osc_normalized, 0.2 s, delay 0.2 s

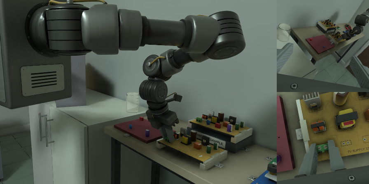R 445 -326 48, 42 -9 -90, -23 -97 0, 21. L 387 311 333, 42 -86 -28, -86 -47 17, 110. Base. Camera -278 -702 387, 79 57 -21, 59 -81 3

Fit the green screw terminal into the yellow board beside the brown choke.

[0.000, 0.000, 0.000, 0.000, 0.000, 0.000, 0.35, 0.000, 0.000, 0.000, 0.000, 0.000, 0.000, -1.00, 0.000, 0.000, 0.000]
